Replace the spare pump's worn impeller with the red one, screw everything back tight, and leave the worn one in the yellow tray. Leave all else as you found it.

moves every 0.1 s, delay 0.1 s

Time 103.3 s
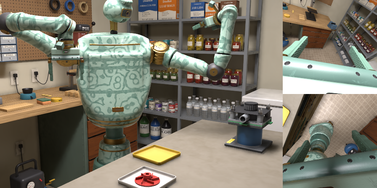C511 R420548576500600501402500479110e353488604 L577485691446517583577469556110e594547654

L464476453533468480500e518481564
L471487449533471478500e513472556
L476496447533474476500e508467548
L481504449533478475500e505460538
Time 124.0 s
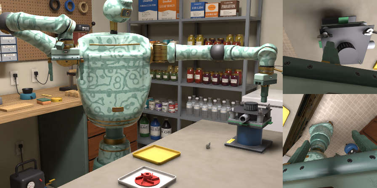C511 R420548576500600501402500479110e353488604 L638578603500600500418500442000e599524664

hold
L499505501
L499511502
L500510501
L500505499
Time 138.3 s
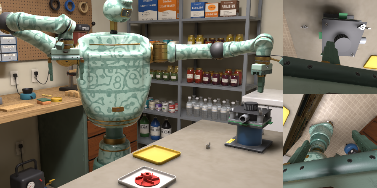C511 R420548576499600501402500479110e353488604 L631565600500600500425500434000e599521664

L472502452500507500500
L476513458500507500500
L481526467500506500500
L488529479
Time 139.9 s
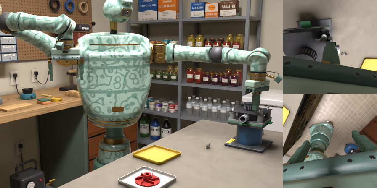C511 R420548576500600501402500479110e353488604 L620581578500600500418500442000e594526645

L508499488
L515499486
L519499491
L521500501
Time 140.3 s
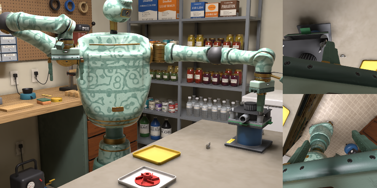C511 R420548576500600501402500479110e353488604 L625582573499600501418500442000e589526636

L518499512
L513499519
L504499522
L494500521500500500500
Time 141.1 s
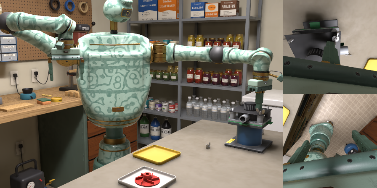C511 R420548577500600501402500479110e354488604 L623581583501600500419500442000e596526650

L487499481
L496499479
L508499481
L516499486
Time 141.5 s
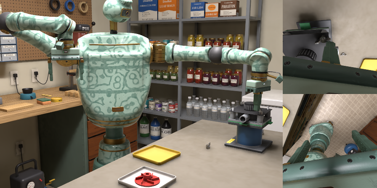C511 R420548577500600501402500479110e353488604 L621581575500600500418500442000e592526641

L520500495
L520500504
L516499513
L511499520
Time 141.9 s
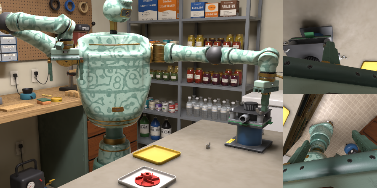C511 R420548576500600501402500479110e353488604 L628581575499600500418500442000e589525636

L502500523
L492500521
L484499515
L479499508
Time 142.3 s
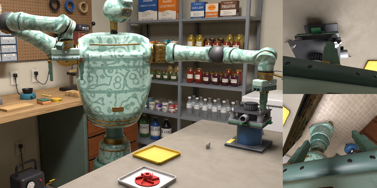C511 R420548576500600501402500479110e353488604 L627581583500600500419500442000e595526649

L479499496
L482500487
L489499480
L499499478
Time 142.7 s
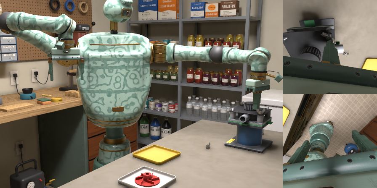C511 R420548576499600501402500479110e354488604 L620581579500600500419500442000e594526646

L510499481
L517499486
L520500497
L519500507
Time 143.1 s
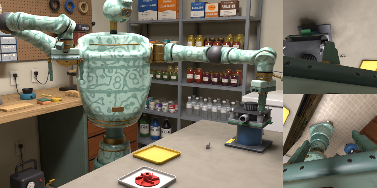C511 R420548576500600501402500479110e353488604 L626581573499600500418499442000e588525635

L515499516
L510500521
L500500522
L490500519
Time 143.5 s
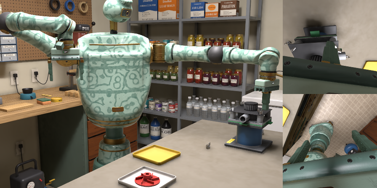C511 R420548576499600501402500479110e353488604 L629581580500600500418500442000e593525643

L482499513
L478498504
L480499493
L484499484
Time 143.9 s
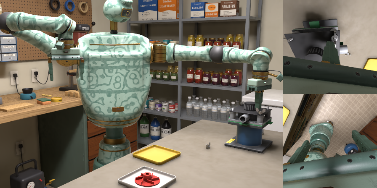C511 R421548577499600501402500479110e354488604 L623581583501600500419500442000e596526650

L491499479
L501499479
L512499483
L519499488
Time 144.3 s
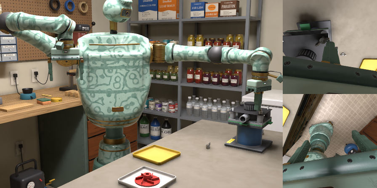C511 R420548576500600501402500479110e353488604 L622580575499600500419500442000e591525639

L521500499
L519500509
L514499517
L507500522
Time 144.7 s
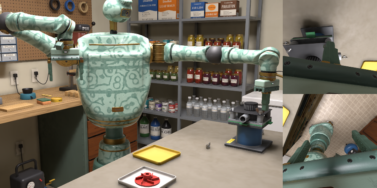C511 R420548576500600501402500479110e353488604 L629580576499600500418500442000e590525637

L497500522
L488499518
L481499511
L478499501
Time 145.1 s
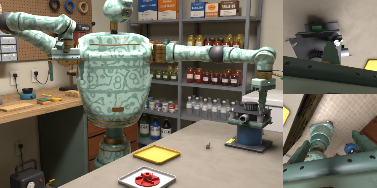C511 R420548576500600501402500479110e353488604 L626580583501600500418500442000e596525650

L481499491
L484499484
L490499487
hold
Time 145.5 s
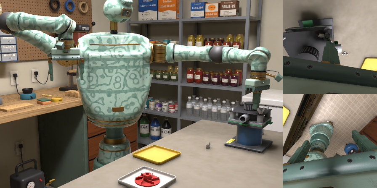C511 R420548576500600501402500479110e353488604 L619580579500600500418500442000e594525647

hold
hold
hold
L500495502
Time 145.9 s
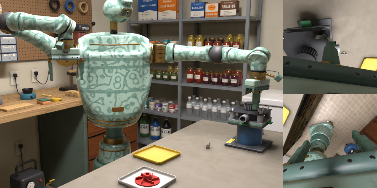C511 R420548576499600501402500479110e353488604 L619580579500600500418500442000e594525647

L500491503
L501491502
L503494501500501500540
L506496499500502500540
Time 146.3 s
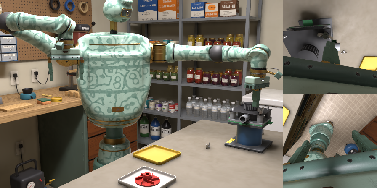C511 R420548576500600501402500479110e353488604 L620577580500600500418500443010e595524647

L508498499500503500540
L509500499500503500515
L509500499500503500500
L506500499
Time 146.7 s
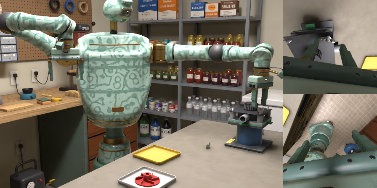C511 R420548576500600501402500479110e353488604 L624577579499600500416500446054e593524644

L504500499
L502505500
L501510501
L500512501
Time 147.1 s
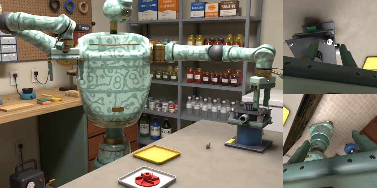C511 R420548576500600501402500479110e353488604 L625579579500600500415500447054e593525643

L500511500
L499508500
hold
L500501501
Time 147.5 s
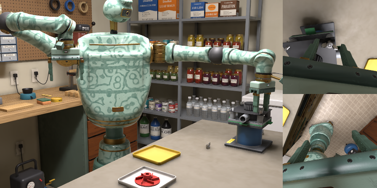C511 R420548576500600501402500479110e353488604 L625583578500600500415500447054e593526643

L500500501
L500500501500501500479
hold
L500499500
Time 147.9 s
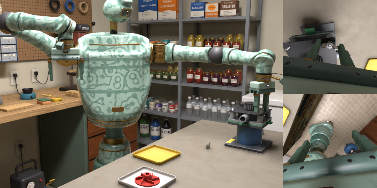C511 R420548576500600501402500479110e353488604 L625583579500600500415500447039e593526643

hold
L500499500500487500500
L500499500500465500494
L500499500500450499500
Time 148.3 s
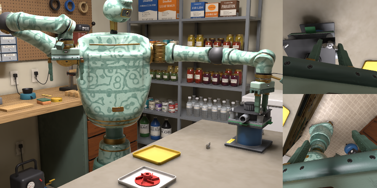C511 R420548576500600501402500479110e353488604 L625583579500600500430500429039e593527643

L500499500501445500500
L500498501501458500500
L499496500500480500500
L499496500
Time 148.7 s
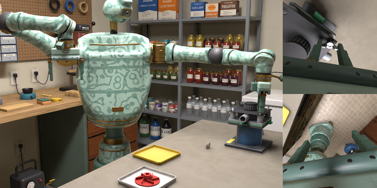C511 R420548576500600501402500479110e353488604 L625582579500600500482500402039e593527644

hold
L500499501
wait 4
L500499501
hold
hold
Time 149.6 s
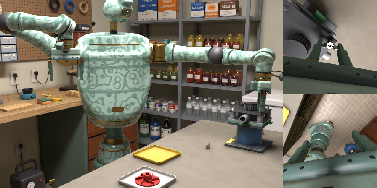C511 R420548576500600501402500479110e353488604 L625582579500600500482500402039e593527644

hold
L500492500
L500483501
L500475505500501500500
L502471511500502500500
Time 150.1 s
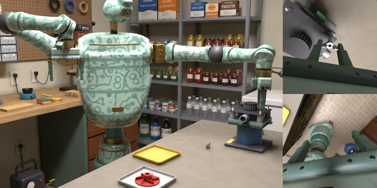C511 R420548576500600501402500479110e353488604 L625575579500600499481499402039e594524645

L506472528501506500500
L509477545501509500500
L511487555500511501500
L512497559500511501500
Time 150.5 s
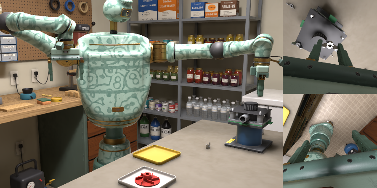C511 R420548576500600501402500479110e353488604 L629566596500600499470500405039e599521662

L511508558500511501500
L511516556501511500500
L511524554501511500500
L510530550500510501500
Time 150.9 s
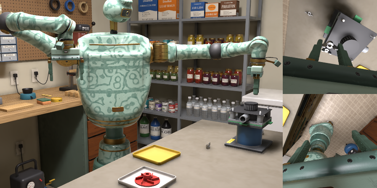C511 R420548576500600501402500479110e353488604 L634572620500600500454500411039e600523684

L509537546500509501500
L508543540500508500500
L507548532500506500500
L505551527500505500500
